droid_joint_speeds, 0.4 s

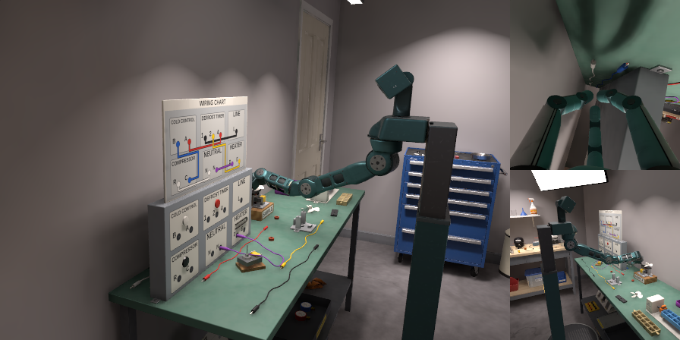R joints 13 57 42 49 -62 -163, 723 58 936, 9 85 -51, -96 20 17, 14, tips 0 -12 153, 11 6 152, -19 11 152. Torso joints 588. Base. Camera -61 1586 1504, 38 -90 -21, -92 -40 3

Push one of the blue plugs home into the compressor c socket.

[-0.18, -0.11, 0.27, -0.25, 0.03, 0.27, 0.91, 0.000, 0.000, 0.000, 0.000, 0.000, 0.000, 0.000, 0.000, 0.000, 0.000, 0.000, 0.000, 0.000]
